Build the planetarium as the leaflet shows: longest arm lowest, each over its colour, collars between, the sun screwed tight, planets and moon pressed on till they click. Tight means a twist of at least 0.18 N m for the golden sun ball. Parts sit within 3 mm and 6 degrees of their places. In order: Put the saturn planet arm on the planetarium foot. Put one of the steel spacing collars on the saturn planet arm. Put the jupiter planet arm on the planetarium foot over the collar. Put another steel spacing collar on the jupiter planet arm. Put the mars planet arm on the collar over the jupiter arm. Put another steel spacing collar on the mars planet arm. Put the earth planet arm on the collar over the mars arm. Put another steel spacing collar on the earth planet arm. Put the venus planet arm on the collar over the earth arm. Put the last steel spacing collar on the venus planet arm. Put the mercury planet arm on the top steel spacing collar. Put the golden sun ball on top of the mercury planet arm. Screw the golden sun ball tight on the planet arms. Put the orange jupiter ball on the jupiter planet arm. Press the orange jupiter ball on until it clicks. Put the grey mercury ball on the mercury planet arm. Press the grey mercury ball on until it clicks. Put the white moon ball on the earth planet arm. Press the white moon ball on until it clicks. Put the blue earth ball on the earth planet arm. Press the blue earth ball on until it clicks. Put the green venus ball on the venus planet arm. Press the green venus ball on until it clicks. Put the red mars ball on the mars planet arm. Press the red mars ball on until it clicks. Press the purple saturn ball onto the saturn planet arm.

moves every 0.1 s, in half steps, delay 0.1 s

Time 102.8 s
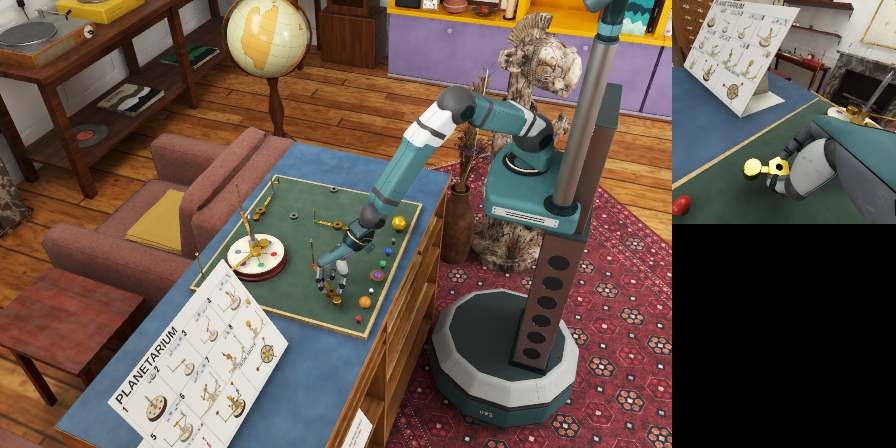C541 R487796520498590457400500503011t515529624i515566625m507544565e570689573

R532430554538466503500
R539434567542460505500
R547446576542456507500
R550460580541454511500
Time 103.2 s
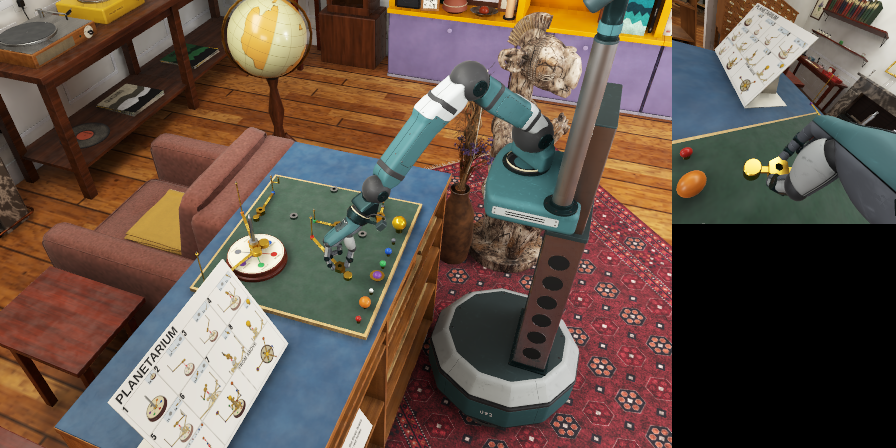C541 R494783533503598482402499479011t515529624i515566625m507544563e577676579

R554474584539454513500
R556492586539454517500
R560510589539454519500
R562528585536454523500
